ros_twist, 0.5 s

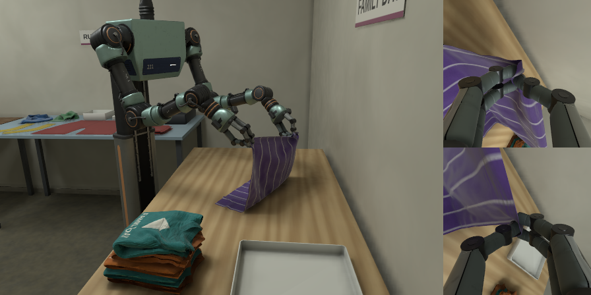R 678 -174 256, 74 19 -65, 68 -21 71, 0, tips 0 -3 142, 12 6 145, -12 5 144. L 677 181 209, 73 -20 -65, 61 -22 76, 0, tips 0 3 141, 12 -7 145, -12 -7 144. Base. Camera 1266 -1115 565, -57 77 -28, 81 59 -3

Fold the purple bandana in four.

right_twist: {linear: {x: 0.093, y: 0.001, z: -0.081}, angular: {x: -0.04, y: -0.07, z: -0.02}}
right_gripper: {position: 0.000}
right_thumb: {thumb_x: 0.000, thumb_y: 0.000, thumb_z: 0.000}
right_index: {index_x: 0.000, index_y: 0.000, index_z: 0.000}
right_middle: {middle_x: 0.000, middle_y: 0.000, middle_z: 0.000}
left_twist: {linear: {x: 0.095, y: 0.000, z: -0.081}, angular: {x: -0.02, y: -0.07, z: 0.08}}
left_gripper: {position: 0.000}
left_thumb: {thumb_x: 0.000, thumb_y: 0.000, thumb_z: 0.000}
left_index: {index_x: 0.000, index_y: 0.000, index_z: 0.000}
left_middle: {middle_x: 0.000, middle_y: 0.000, middle_z: 0.000}
cmd_vel: {linear: {x: 0.000, y: 0.000}, angular: {z: 0.000}}
